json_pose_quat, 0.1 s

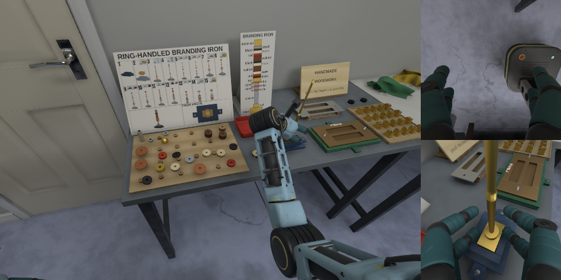R 569 -409 851, 34 -76 -55, -91 -41 0, 33, tips 19 -24 131, 19 25 131, -19 25 131, -19 -26 132. L 251 370 788, 0 0 -100, 0 -100 0, 112, tips 19 66 131, 19 -66 131, -19 -66 131, -19 66 131. Base. Head -12 45. Camera 132 -15 1302, 69 -15 -71, -21 -98 0
{"right": {"position": [0.569, -0.409, 0.851], "rotation": [0.256, 0.740, -0.479, 0.397], "gripper": 0.033, "thumb": [0.019, -0.024, 0.131], "index": [0.019, 0.025, 0.131], "middle": [-0.019, 0.025, 0.131], "ring": [-0.019, -0.026, 0.132]}, "left": {"position": [0.251, 0.370, 0.788], "rotation": [0.002, 1.000, 0.000, -0.001], "gripper": 0.112, "thumb": [0.019, 0.066, 0.131], "index": [0.019, -0.066, 0.131], "middle": [-0.019, -0.066, 0.131], "ring": [-0.019, 0.066, 0.131]}, "base": [0.000, 0.000, 0.000], "head": [-0.208, 0.784]}

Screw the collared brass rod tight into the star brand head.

{"right": {"position": [0.569, -0.408, 0.854], "rotation": [0.125, 0.846, -0.231, 0.464], "thumb": [0.019, -0.025, 0.131], "ring": [-0.019, -0.025, 0.131]}, "left": {"rotation": [0.001, 1.000, 0.000, 0.000]}, "base": [0.000, 0.000, 0.001]}
